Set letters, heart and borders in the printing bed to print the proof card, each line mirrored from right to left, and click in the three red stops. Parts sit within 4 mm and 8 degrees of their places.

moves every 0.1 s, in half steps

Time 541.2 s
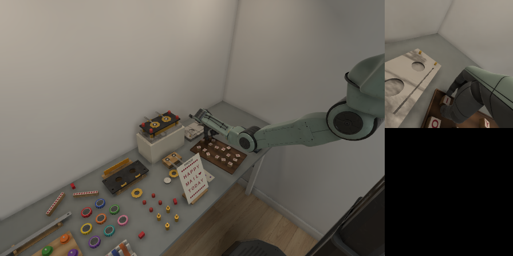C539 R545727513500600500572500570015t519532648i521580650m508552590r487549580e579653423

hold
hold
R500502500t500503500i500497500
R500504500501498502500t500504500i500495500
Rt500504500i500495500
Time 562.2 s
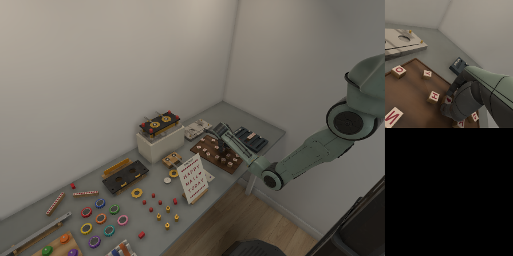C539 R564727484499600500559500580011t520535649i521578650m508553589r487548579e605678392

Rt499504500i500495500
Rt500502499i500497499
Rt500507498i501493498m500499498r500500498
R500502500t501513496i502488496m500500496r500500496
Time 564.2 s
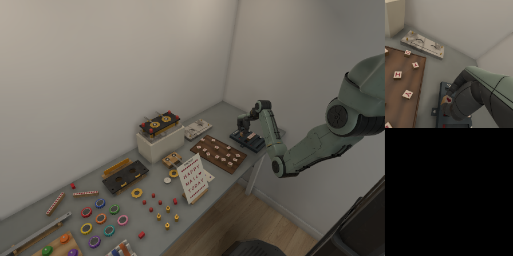C539 R597708504507599488458514590008t520538648i521575650m508554576r487551568e619676405

R553508524502450503500
R551516523504452505500
R546526519504456505500
R530540512504472502500
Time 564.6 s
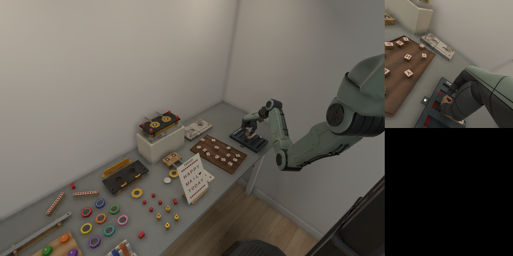C539 R607713509507599492430510571008t520538648i521575650m508554576r487551568e625673412

R512546503
R502532499
R499510498500500500500
hold
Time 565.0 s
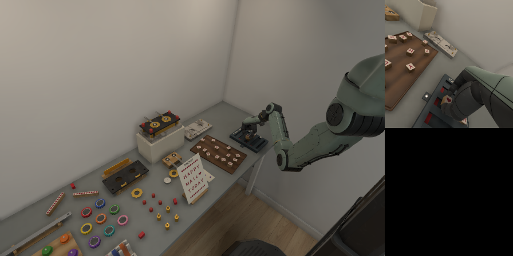C539 R608718509507599493429510569008t520538648i521575650m508554576r487551568e626673411

hold
hold
hold
R499516498500506497500
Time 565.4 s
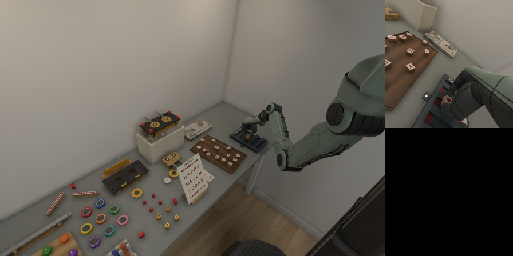C539 R608718509507599493429510569008t520538648i521575650m508554576r487551568e626673411

R499532498499510496500
R500528497500506497500
R501512502
R498504501
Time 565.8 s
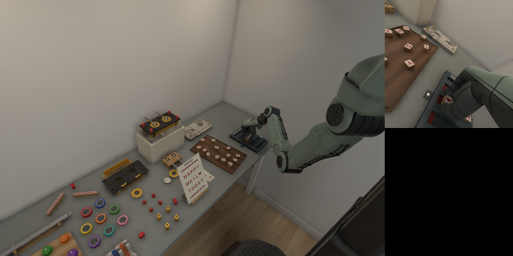C539 R608723509509599493432511573008t520538648i521575650m508554576r487551568e626674409

R495502504
R498502501504500505500
R503504498509500508500
R506506498510500510500
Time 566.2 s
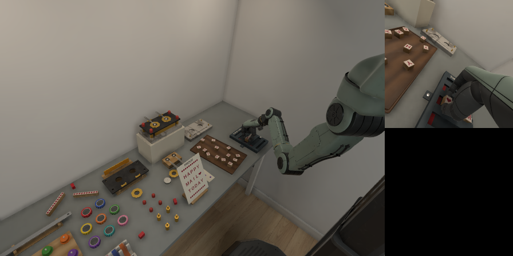C539 R608724509505600497432506573008t520537648i521575650m508554576r487551568e626675408

R507506499509500508500
R506502501505500506500
hold
hold
hold
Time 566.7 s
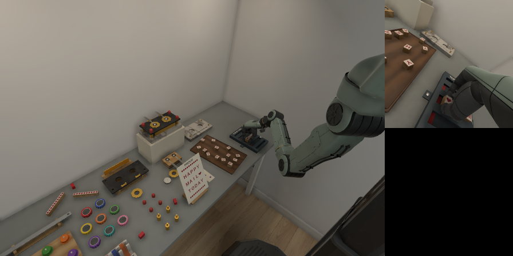C539 R609724509501600500431501573008t520537648i521575650m508554576r487551568e627676405

hold
R500502500t501507499i501494499
R500504500t500499500i500499500
Ri500501500
hold
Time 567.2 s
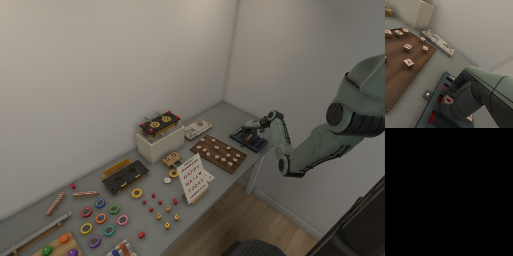C539 R609725509501600500432501573010t520536649i521576650m508554576r487551568e627676405

Rt500500499i500501500
Rt500499500i500501500
Rt500498500i499502500
hold
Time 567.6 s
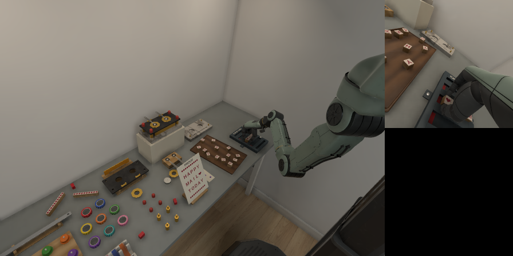C539 R609725509501600500432501573012t520535648i521578650m508554576r487551568e627676405

Rt500498500i500501500m500499505r500499504
Rm500498508r500499506
R500496500i500501500m500499508r500499506
R500474500m500500503r500499506
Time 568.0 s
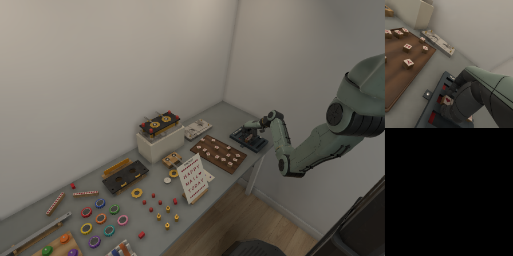C539 R609725509501600500432501573014t519533648i521580650m508552583r487550573e627676405

R499450496m500500503r500499506
R486430476502494499500r500499504
R470426450501488502500m500500503r500499502
R453450422501480502500m500500503
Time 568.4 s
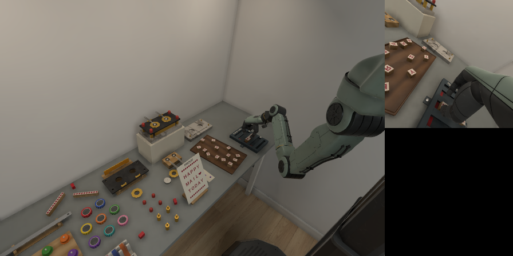C539 R606711504501600501429500570014t519533648i520580650m508552586r487549579e626677403

R439480401498474501500r500500501
R432502393497472500500m499501502
R432512393497472500500
R438516396497472502500
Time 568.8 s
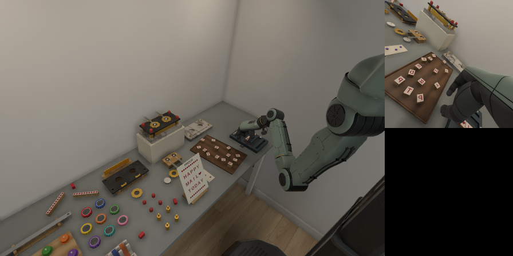C539 R592709482502600502416500555014t519533648i520580650m508552589r487549580e624681388

R444516404497474502500m500500501
R453512425497480502500
R466508448498486501500
R483506472
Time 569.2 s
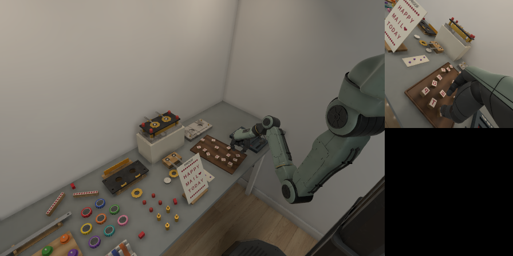C539 R582712465501600501409500541014t519533648i520580650m508552590r487549580e624682376

hold
hold
hold
hold
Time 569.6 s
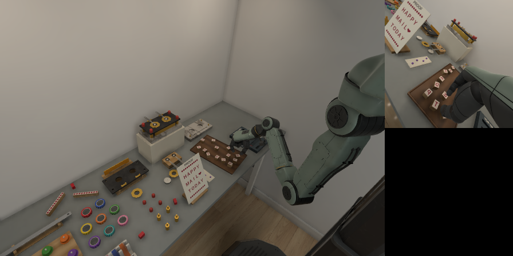C539 R581712464500600501409500541014t520533648i520580650m508552590r487549580e624682375

hold
R496528495
R494556489498498501500
R496562488
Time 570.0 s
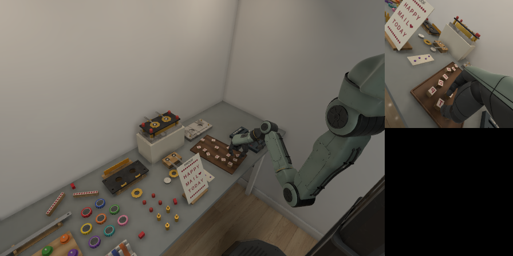C539 R580720462500600500408500540014t520533648i520580650m508552590r487549580e624683373

R497552492500500500500
R498534497
R500520500
R500508500
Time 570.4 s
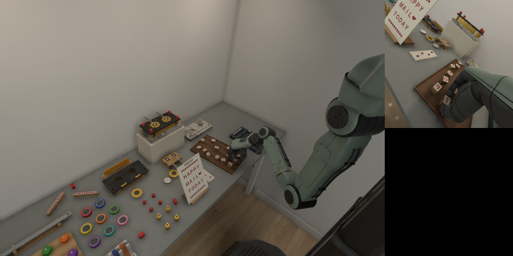C539 R580727462500600500408500540014t520533648i520580650m508552590r487549580e624683371

hold
hold
R500500500
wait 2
Ri500499500
R500502500t500504500i500495500
hold
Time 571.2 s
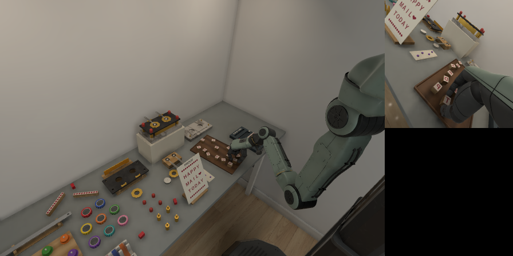C539 R580727462500600500408500540013t520534648i521579650m508552590r487549580e624683371

Ri500495500
Rt500499500i500499500
Rt500504499i501494498m500500499r500500499
Rt501510498i502490497m500500496r500500496
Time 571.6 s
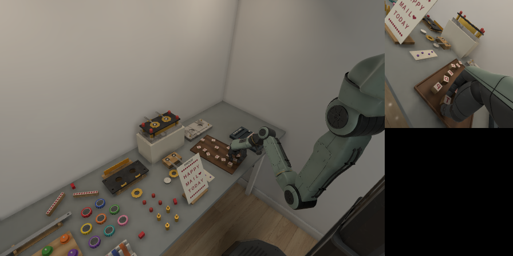C539 R580727462500600500408500540010t519535648i521576650m508552590r487549580e624683371

R502496499t501514496i502488496
R502474499m500500496r500500496
R501448502i501488497m500500496r500500497
R511422514501502502500m500500496r500500497
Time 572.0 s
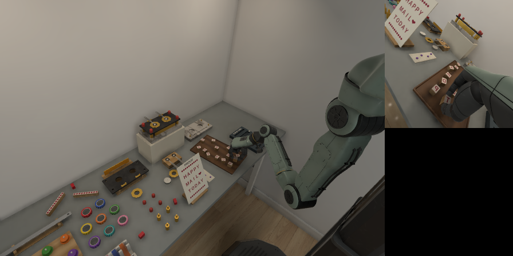C539 R580721462500600500408500540007t519537648i521575650m508553584r487549575e624683372

R529408530502506503500m500500496r500500497
R556426558502512503500t502512497i502487496m500500496r500501497
R576456580501516504500
R586482592501516504500m500500497r500501497
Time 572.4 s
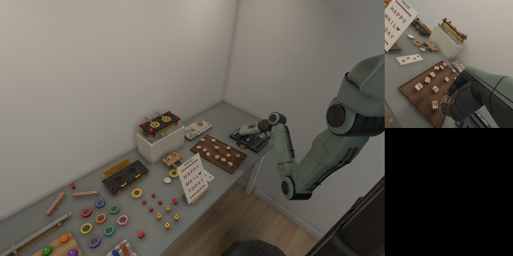C539 R589707471498600502411497546007t519537648i521575650m508553580r487549571e624682382

R589496595501516504500
R589504595502518503500m500501497r500501498
R589508595503518500500
R586512592504518502500r500502499
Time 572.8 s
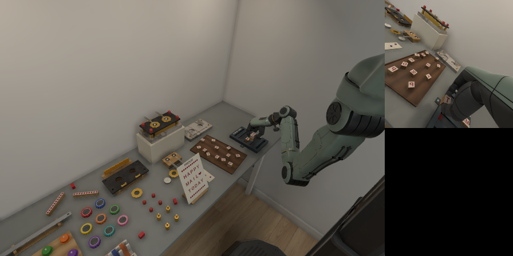C539 R611707494494600503419493558008t520537648i521575650m508554576r487551568e629678398

R586514592504518502500
R583522588504518502500
R574532577504516502500
R545544546503512500500
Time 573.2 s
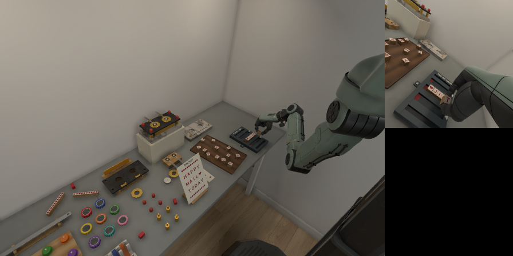C539 R629711513492599506427490568008t520537648i521575650m508554576r487552568e637672411

R515548516
R500532500
hold
hold
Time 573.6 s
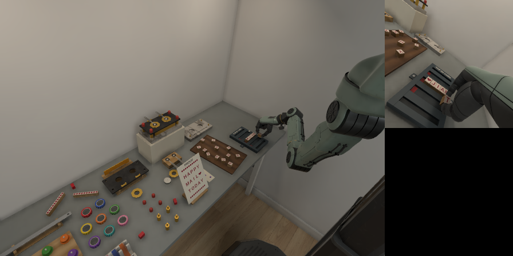C539 R631718515492599506429490569008t520537648i521575650m508554576r487552568e637672412

R500502500502500499500
hold
hold
hold
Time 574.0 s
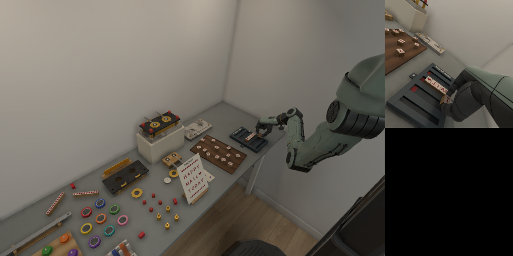C539 R631718515493599507429490569008t520537648i521575650m508554576r487552568e637672411

R498514501
R500528503502502499500
R501526502
R500514500
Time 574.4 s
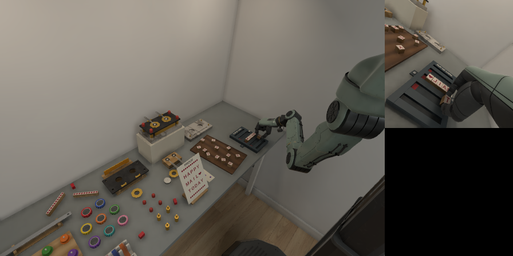C539 R631722516493599508429490570008t520537648i521575650m508554576r487552568e637672411

R502504499
R502502496499500498500
R502502499495500494500
R497504502491500492500
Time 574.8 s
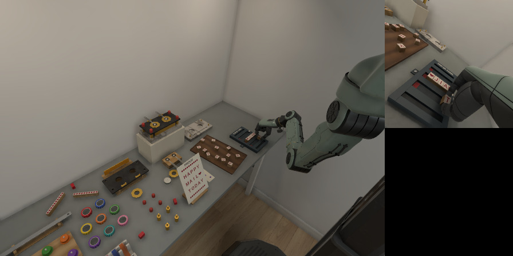C539 R631723515495600506429492570008t520537648i521575650m508554576r487552568e637672411

R498506507490500490500
R499504508493500491500
hold
R500500500499500498500
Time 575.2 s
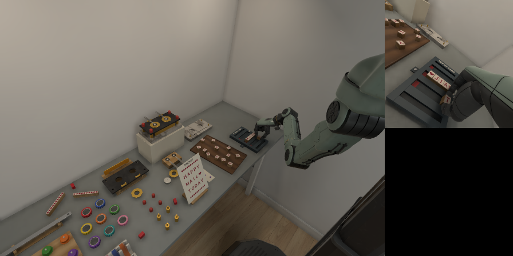C539 R631724516501600501429500570008t520537648i521575650m508554576r487552568e636671415

R500500500
hold
hold
hold
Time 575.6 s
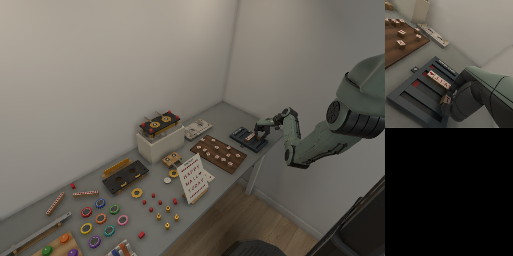C539 R631724516501600500429500570008t520537648i521575650m508554576r487552568e636671415

R500500500t501506498i501494498
R500502500t499500500i500499500
Rt500499500i500501500
hold
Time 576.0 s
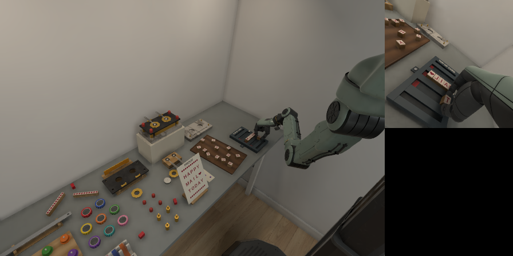C539 R631725516501600500429500570010t520535648i521576650m508554576r487552568e636671415

Rt500499500i500501500
Ri500501500
Rt500498500i499502500
hold
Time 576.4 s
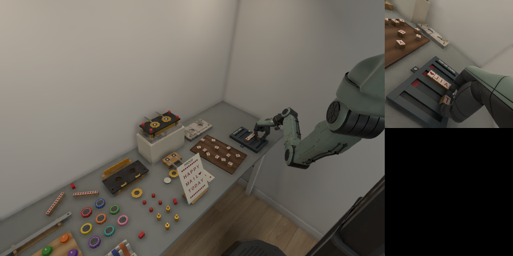C539 R631725516501600500429500570012t520534648i521578650m508554576r487552568e636671415

Ri500502500m500500502r500499503
Rm500496505r500498506
R500496500m500499508
R500474500i500501500m500500506r500498504
